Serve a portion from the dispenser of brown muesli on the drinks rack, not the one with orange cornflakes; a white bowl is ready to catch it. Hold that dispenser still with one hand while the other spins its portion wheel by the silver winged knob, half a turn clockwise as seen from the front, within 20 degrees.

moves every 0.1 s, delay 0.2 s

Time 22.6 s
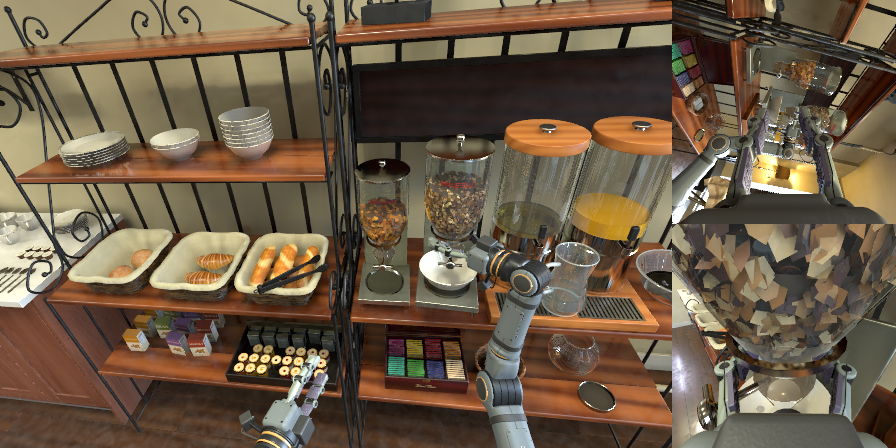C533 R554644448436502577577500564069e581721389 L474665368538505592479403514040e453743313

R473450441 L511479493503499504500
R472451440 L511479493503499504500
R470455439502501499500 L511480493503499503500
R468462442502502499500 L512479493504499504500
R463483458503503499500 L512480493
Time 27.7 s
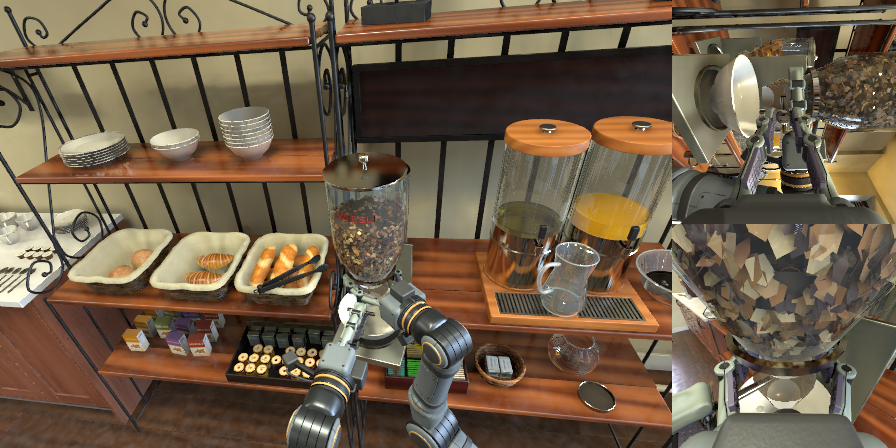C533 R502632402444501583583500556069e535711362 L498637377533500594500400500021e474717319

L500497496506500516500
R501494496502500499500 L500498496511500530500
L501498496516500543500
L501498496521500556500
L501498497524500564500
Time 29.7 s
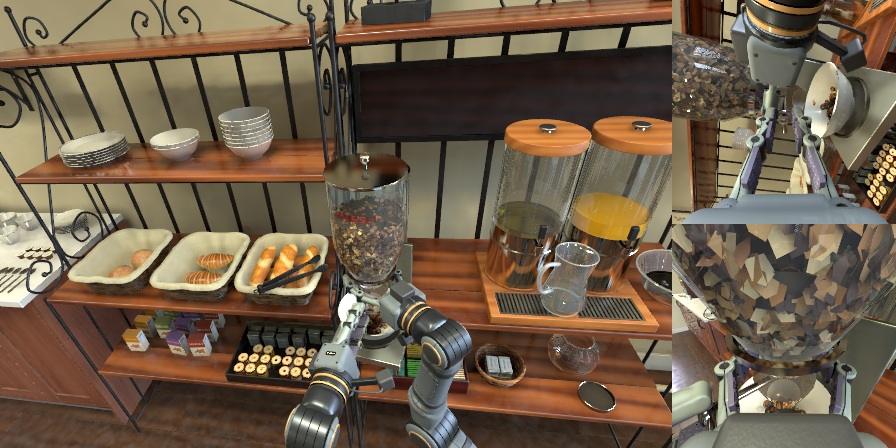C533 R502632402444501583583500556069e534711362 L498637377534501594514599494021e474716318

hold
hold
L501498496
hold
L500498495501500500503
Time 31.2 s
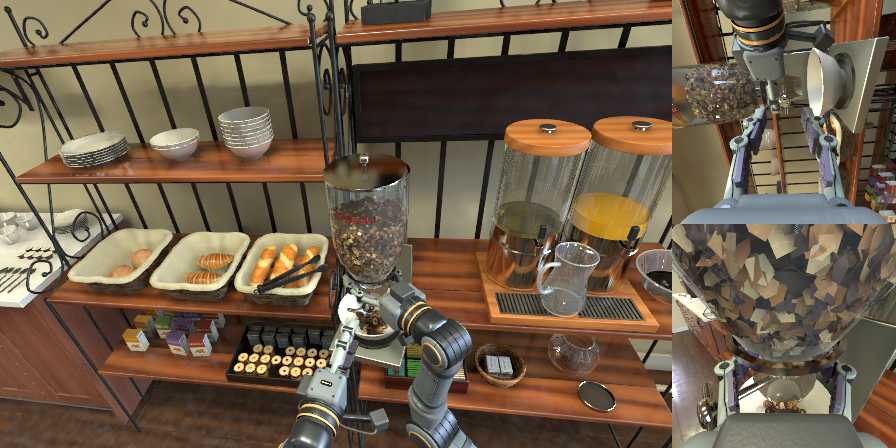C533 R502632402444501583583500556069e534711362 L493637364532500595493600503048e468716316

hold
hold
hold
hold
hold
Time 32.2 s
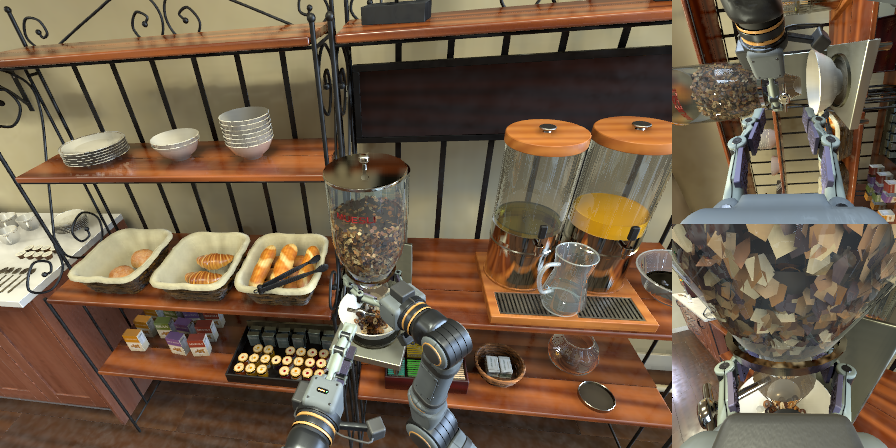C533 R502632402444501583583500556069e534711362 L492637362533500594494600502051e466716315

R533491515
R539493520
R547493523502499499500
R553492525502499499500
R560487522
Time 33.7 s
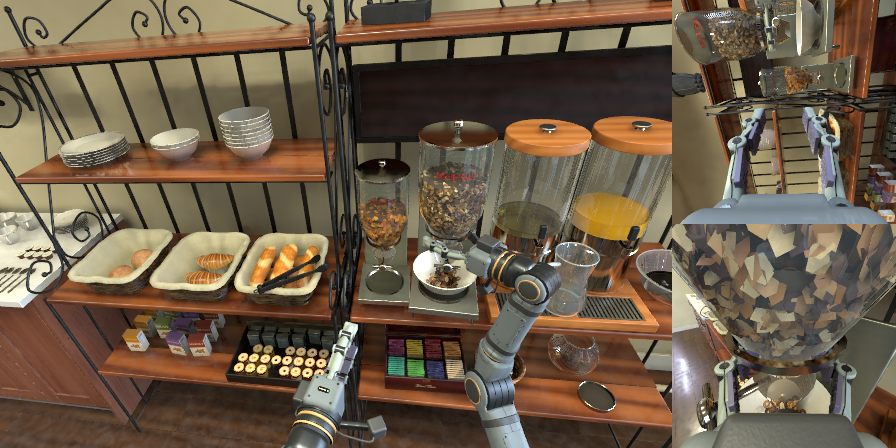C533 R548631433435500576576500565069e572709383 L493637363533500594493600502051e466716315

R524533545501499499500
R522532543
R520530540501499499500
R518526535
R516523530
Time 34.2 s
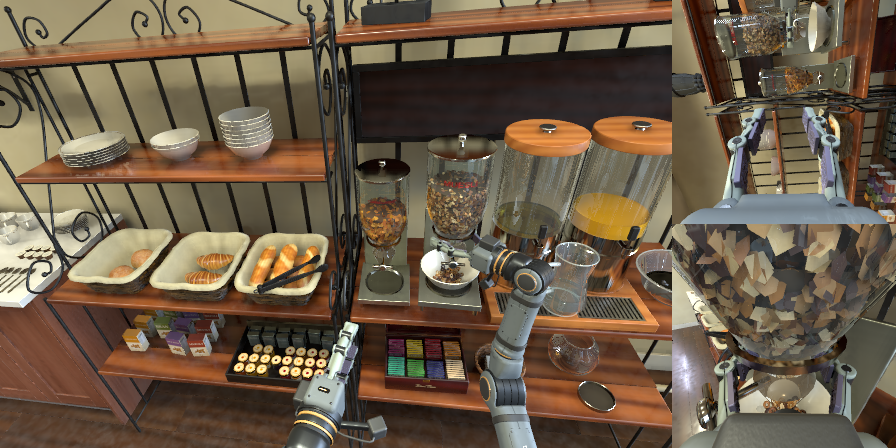C533 R557647452433499574574500567069e584723390 L493637362533500594493600502051e466716314

R514519525501500499500
R512516521
R510513517501499499500
R508510513
R506507508
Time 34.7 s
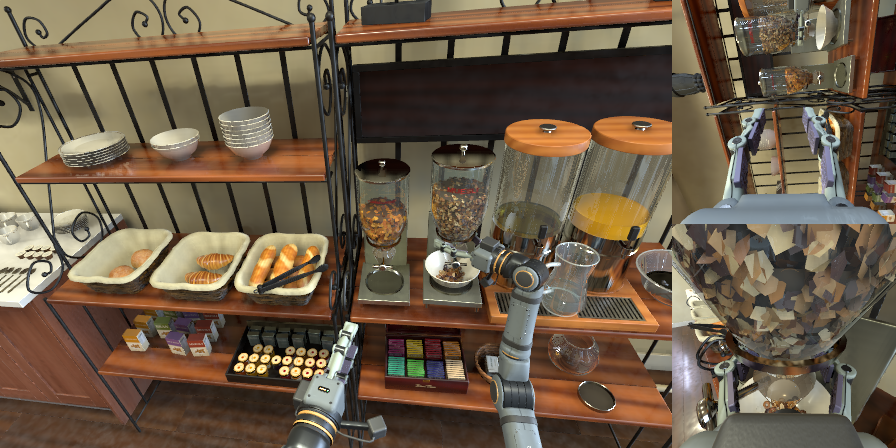C533 R562658464432500573573500568069e592731392 L493637362533500594493600502051e465716314

R504503504
R502499500
hold
R500493496
hold
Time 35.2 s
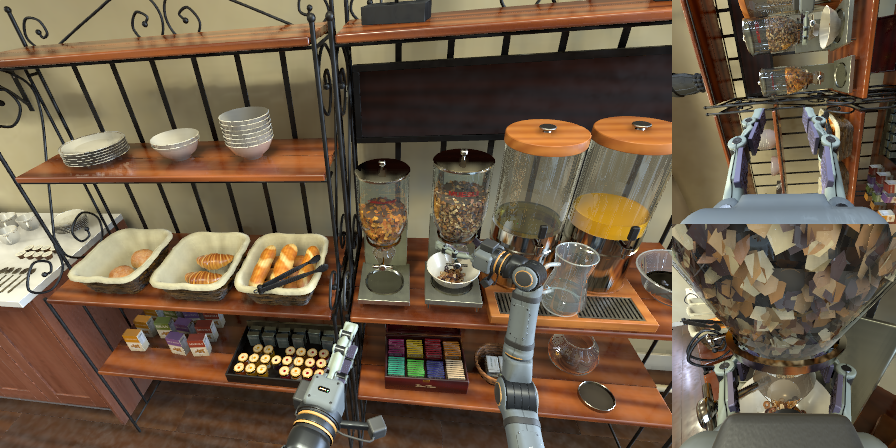C533 R564663469431500573573500569069e595735392 L493637362533500594493600502051e465716314

hold
hold
hold
R499491494
R498490494
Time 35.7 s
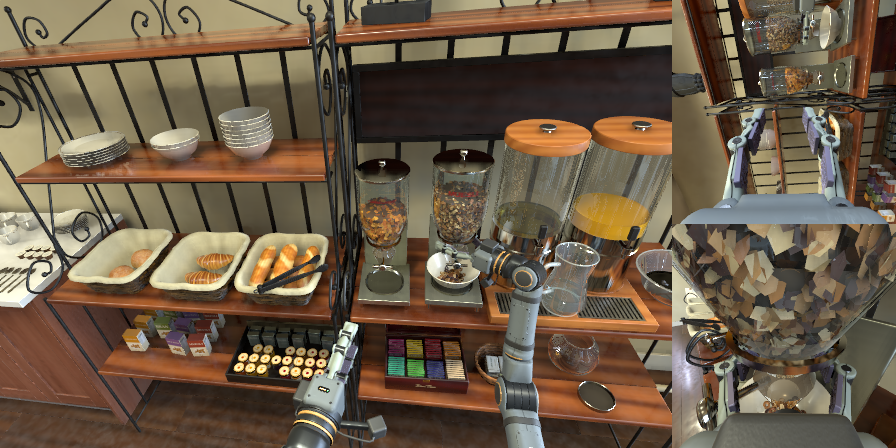C533 R564663469431500573573501569069e595735392 L493637362533500594493600502051e465716314

hold
hold
hold
hold
R500495496502499499500
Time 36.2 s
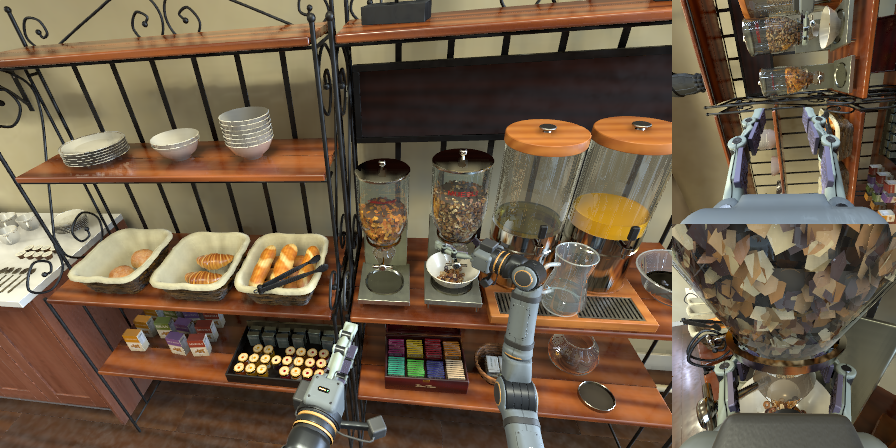C533 R564662469431500573573500569069e595734392 L493637362533500594493600502051e465716314

R500497498
R500500499503500500500
R500501500
R500503499
R500505497
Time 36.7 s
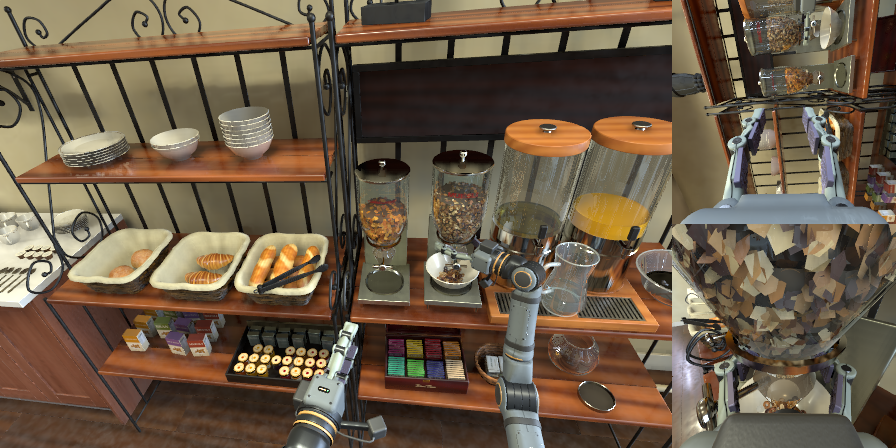C533 R564664470431499572572500569069e596736392 L493637362533500594493600502051e465716314

R500505496
R500505495501499498500
R500502495
R500500495
R500497495
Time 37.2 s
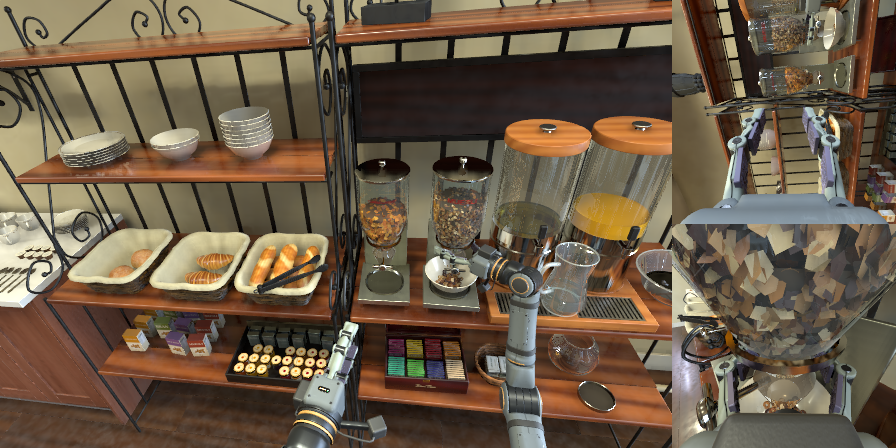C533 R564669470431499572572500569069e599741392 L493637362533500594493600502051e465716314

hold
R500494496
hold
hold
hold
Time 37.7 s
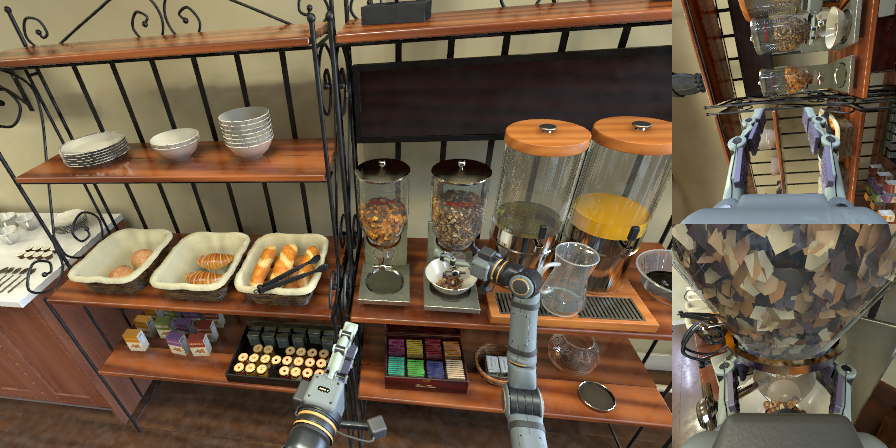C533 R564670470430499572572500570069e600742392 L493637362533500594493600502051e465716314

R500496495501500501510
R500496495501500501509
hold
hold
R499502500499500499515
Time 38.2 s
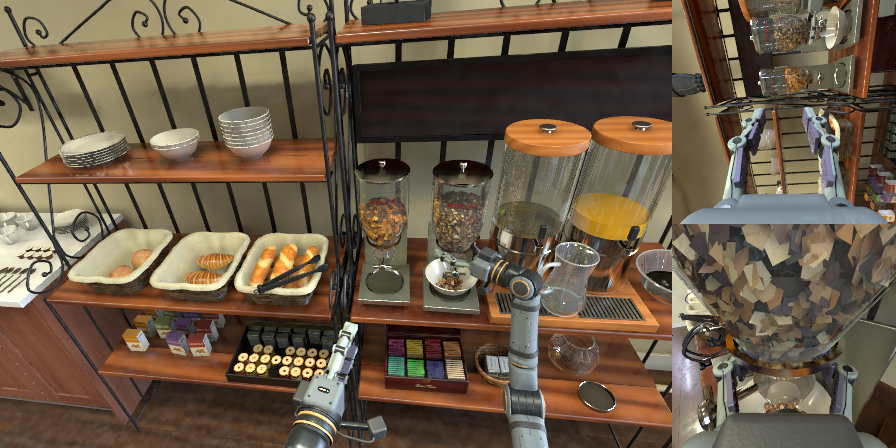C533 R564669469431497572572500570075e601743392 L493636362533500594493600502051e465716314

R499501502
R499499501500500499522
R501496498
R502495495500501499510
R507496491
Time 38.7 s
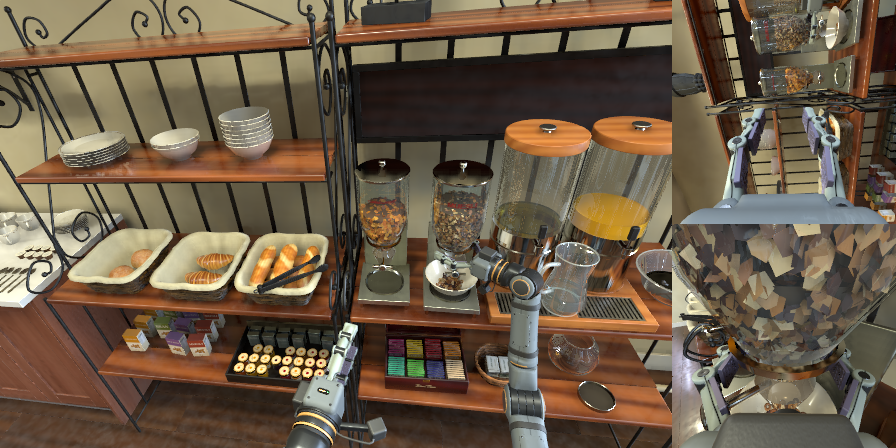C533 R564669469430498572572500570098e601742392 L493637362533500594493600502051e466716315

R512496485500502500500
R521497475500503499500
R529498465500504499503
R534498455499507499500
R534498447499509499500
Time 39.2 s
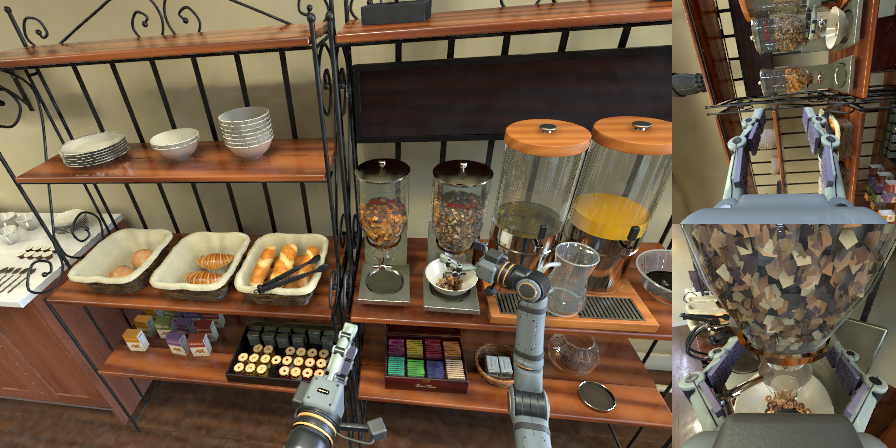C533 R568668465432498573573500568103e604743391 L493637362533500594493600502051e466716315

R528497443499513500500
R519497440500516500500
R508496439500519499500
R500496439500521499500
R496495441500521499500
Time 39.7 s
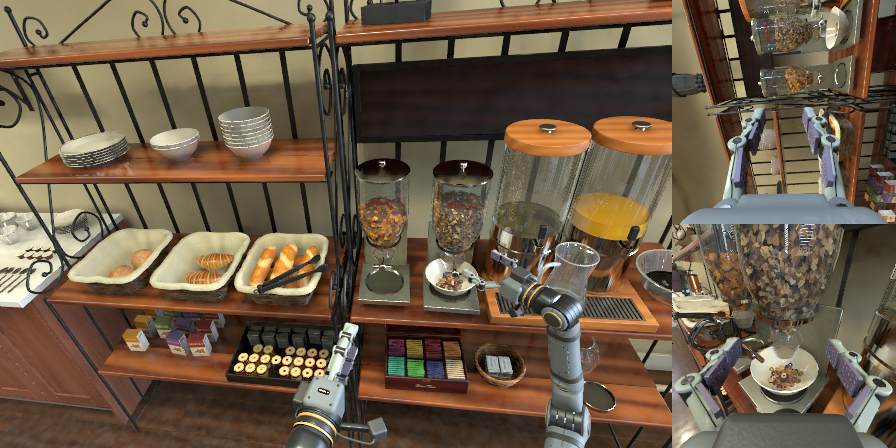C533 R580668447444499583583500556105e625746382 L493636361533500594493600502051e466716315

R496495445500521500500
R497495452500519501500
R498495460500516501500 L500499498
R499496472499511501500
hold
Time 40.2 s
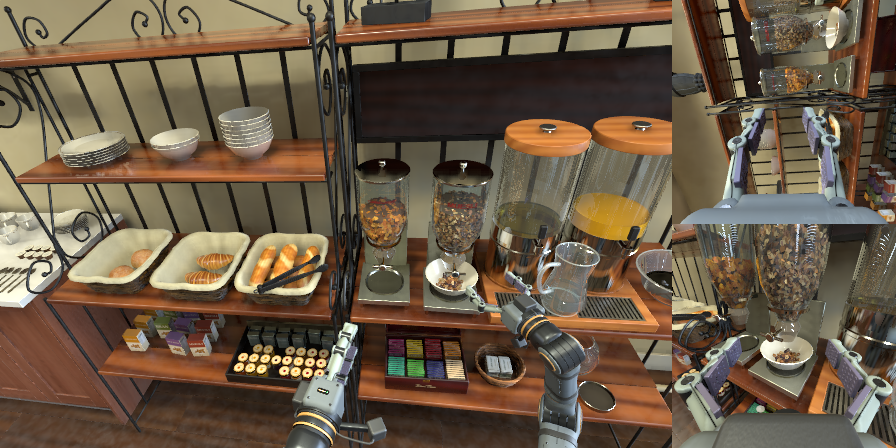C533 R579667427467499595595499533105e621744384 L493637362533500594493600502051e466716315

hold
hold
R500499498500501500500
hold
hold
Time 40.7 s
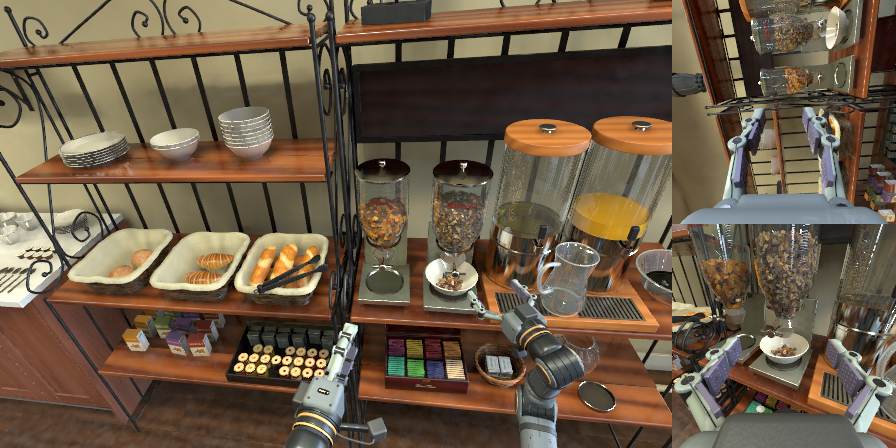C533 R579666421474499597597500526105e608742390 L493636361533500594493600502051e466716315

hold
hold
hold
hold
hold
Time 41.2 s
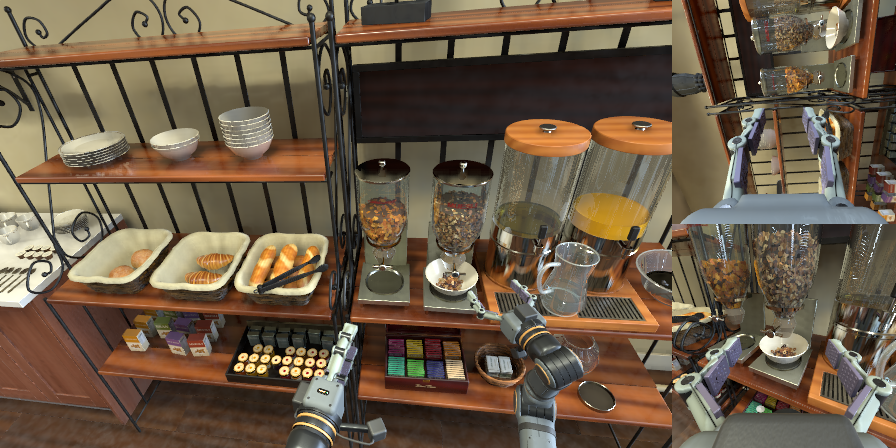C533 R579666421475499597597500525105e607742390 L493636361533500594493600502051e466716315

hold
hold
hold
hold
hold
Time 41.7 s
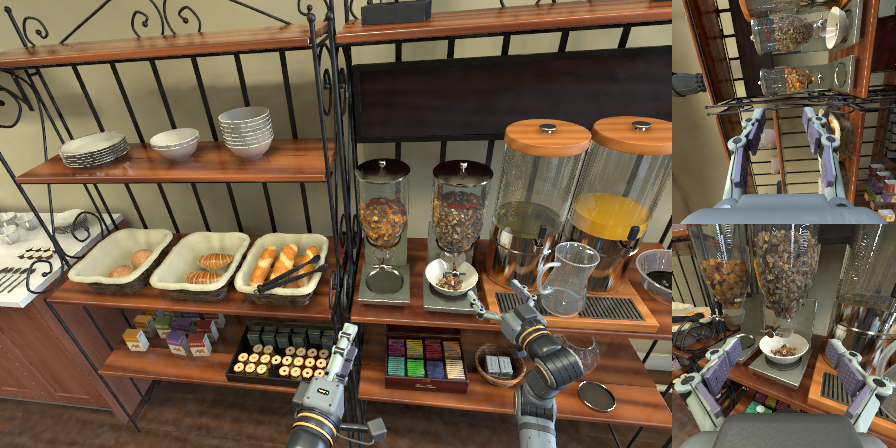C533 R579666421475499597597500525105e607742390 L493636361533500594493600502051e466716315

done
